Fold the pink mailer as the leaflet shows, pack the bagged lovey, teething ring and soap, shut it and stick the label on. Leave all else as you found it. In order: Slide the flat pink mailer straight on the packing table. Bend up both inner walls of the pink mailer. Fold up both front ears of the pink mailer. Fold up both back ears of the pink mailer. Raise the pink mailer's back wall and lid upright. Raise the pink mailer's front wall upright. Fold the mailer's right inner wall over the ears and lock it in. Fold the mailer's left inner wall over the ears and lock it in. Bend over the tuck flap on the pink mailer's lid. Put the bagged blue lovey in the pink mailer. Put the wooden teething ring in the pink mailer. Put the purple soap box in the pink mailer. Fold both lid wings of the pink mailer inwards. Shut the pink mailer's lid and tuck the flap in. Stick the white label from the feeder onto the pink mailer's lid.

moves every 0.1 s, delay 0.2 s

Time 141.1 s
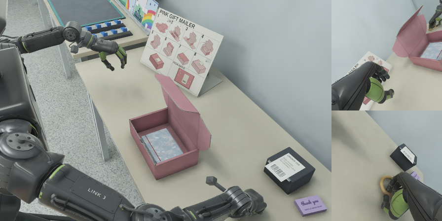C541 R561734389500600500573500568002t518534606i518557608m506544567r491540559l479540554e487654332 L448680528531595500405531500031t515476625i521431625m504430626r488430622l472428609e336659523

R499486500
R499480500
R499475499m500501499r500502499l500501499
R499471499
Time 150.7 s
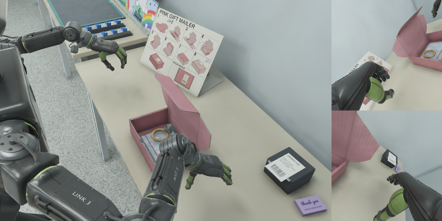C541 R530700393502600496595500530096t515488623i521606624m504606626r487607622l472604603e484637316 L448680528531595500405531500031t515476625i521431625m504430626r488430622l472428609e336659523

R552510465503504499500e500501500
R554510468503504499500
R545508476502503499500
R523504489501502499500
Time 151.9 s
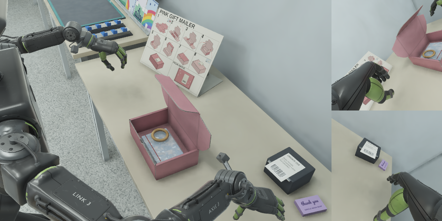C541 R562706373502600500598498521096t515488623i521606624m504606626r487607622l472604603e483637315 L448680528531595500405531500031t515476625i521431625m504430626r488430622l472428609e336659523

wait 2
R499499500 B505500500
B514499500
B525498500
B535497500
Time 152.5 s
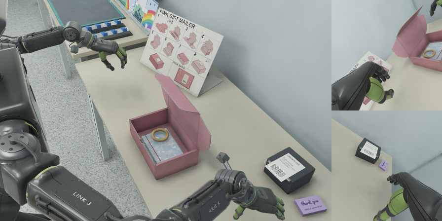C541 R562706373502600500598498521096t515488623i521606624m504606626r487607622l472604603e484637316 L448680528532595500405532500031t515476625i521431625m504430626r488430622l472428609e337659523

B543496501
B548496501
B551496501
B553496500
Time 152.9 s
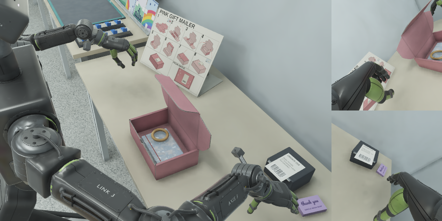C541 R576706378502600500598498521096t515488623i521606624m504606626r487607622l472604603e498637321 L461680533532595500405532500031t515476625i521431625m504430626r488430622l472428609e350658528

B552496500
B548496500
B543496501
B535497501
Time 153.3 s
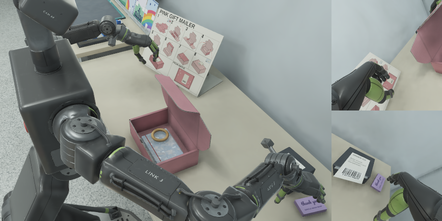C541 R598706387502600500598498521096t515488623i521606624m504606626r487607622l472604603e520637329 L484680541531595500405531500031t515476625i521431625m504430626r488430622l472428609e372659536

B526498500
B516499500
hold
hold
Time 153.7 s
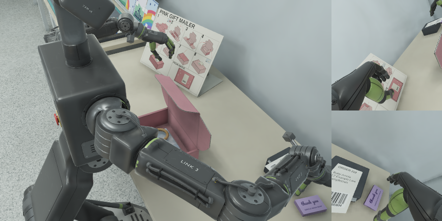C541 R614706393502600500598498522096t515488623i521606624m504606626r487607622l472604603e534637335 L499681547531595500405531499031t515476625i521431625m504430626r488430622l472428609e386659541

hold
hold
hold
hold
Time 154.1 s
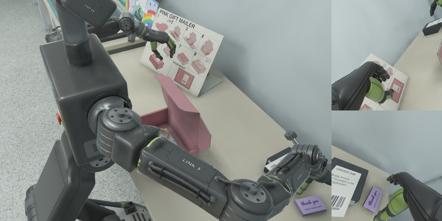C541 R614705393502600500598498522096t515488623i521606624m504606626r487607622l472604603e536637335 L499680547532595500405532499031t515476625i521431625m504430626r488430622l472428609e387659542

hold
hold
hold
hold
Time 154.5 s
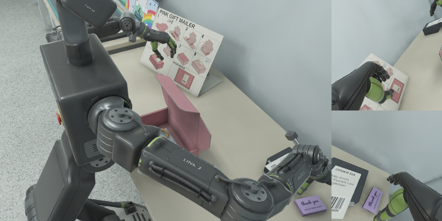C541 R615706393502600500598498522096t515488623i521606624m504606626r487607622l472604603e536637336 L500680548531595500405531499031t515476625i521431625m504430626r488430622l472428609e388659542

hold
R500472502
R500453504
R499486503501499500500
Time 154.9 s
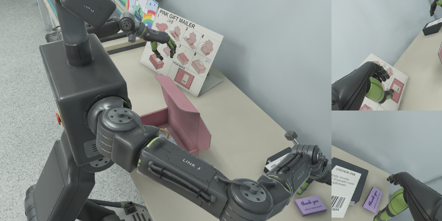C541 R614706393502600500598498522096t515488623i521606624m504606626r487607622l472604603e536637336 L499680547531595500405531499031t515476625i521431625m504430626r488430622l472428609e388659542

R499532501
R500534500500500500500
hold
R499500499
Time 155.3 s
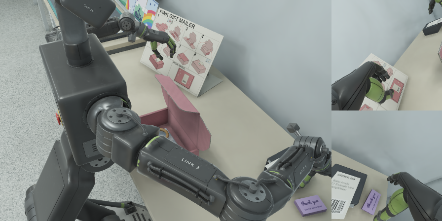C541 R615702395502600501597498522096t515488623i521606624m504606626r487607622l472604603e536637336 L499680548532595500405532499031t515476625i521431625m504430626r488430622l472428609e388659542

hold
hold
hold
hold
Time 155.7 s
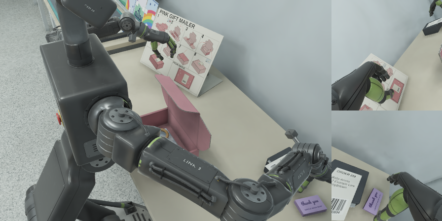C541 R615705395502600501597498522096t515488623i521606624m504606626r487607622l472604603e536638336 L500680548531595500405531499031t515476625i521431625m504430626r488430622l472428609e388659542

hold
R499498499
hold
hold
R499499500
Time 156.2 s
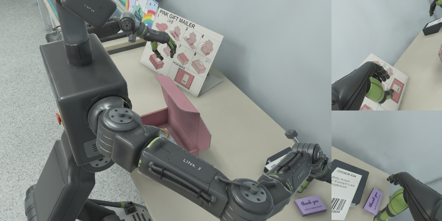C541 R615705394502600501597498522096t515488623i521606624m504606626r487607622l472604603e536638336 L500680548531595500405531499031t515476625i521431625m504430626r488430622l472428609e388659542

hold
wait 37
R499502499
R500519499500501500500
R502537499500502500500e505512511
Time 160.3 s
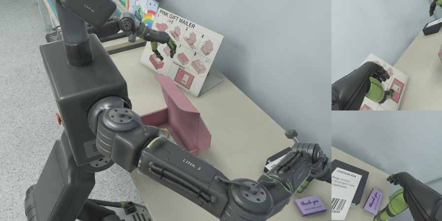C541 R615705394502600501597498522096t515488623i521606624m504606626r487607622l472604603e536638336 L500680548531595500405531499031t515476625i521431625m504430626r488430622l472428609e388659542

R501541499e505512512
R501533500e502515510
R500527499e502513509
R499521499
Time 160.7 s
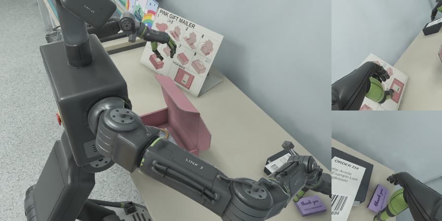C541 R615720394502600500598498521096t515488623i521606624m504606626r487607622l472604603e538642340 L500680548531595500405531499031t515476625i521431625m504430626r488430622l472428609e388659542

R499511500
R499502500
hold
hold
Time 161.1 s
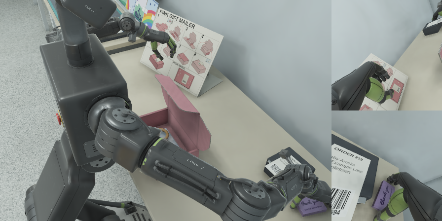C541 R615728394502600501598498521096t515488623i521606624m504606626r487607622l472604603e538646342 L500680548531595500405531499031t515476625i521431625m504430626r488430622l472428609e388659542

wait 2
R499499499
R499500499
R499501500
R499501500
hold
R499500499
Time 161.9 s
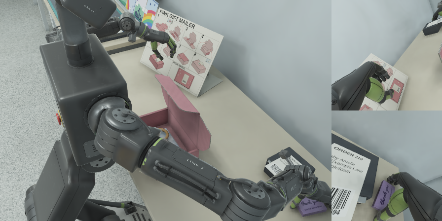C541 R615728394502600501598498520096t515488623i521606624m504606626r487607622l472604603e538647343 L500680548531595500405531499031t515476625i521431625m504430626r488430622l472428609e388659542

hold
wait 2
Rt500504501i500497501m500498499r500498500l500498501
R500499500t500517501i500483501m500488499r500488500l500490505
Ri500484501m500489500l500490505
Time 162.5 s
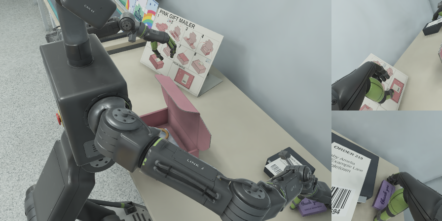C541 R615729394502600501598498520096t515488623i521606624m504606626r487607622l472604603e538647343 L500680548531595500405531499031t515476625i521431625m504430626r488430622l472428609e388659542

R499499500t499512500i500488500m500488500r500489500l500489504
Rt500498500i500503500m500488500r500489500l500496502
Rt499507501i499496501m500499500r501500500
Rt499515501i499493501r500501500
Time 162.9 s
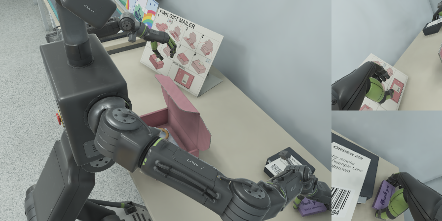C541 R615729394502600501598498520081t516499624i521594625m504595625r487596622l472591608e538647343 L500680548531595500405531499031t515476625i521431625m504430626r488430622l472428609e388659542

Rt499522501i500491501r500501500
Rt500518501m500498500r500499500
Rm500496500
hold
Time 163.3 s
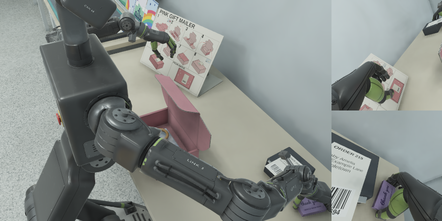C541 R615729394502600501598498520081t515499624i521594625m504596625r487596622l472590609e538647343 L500680548531595500405531499031t515476625i521431625m504430626r488430622l472428609e388659542

R499497500t500516500
R499495500
R499492499
R499488499
R499482500
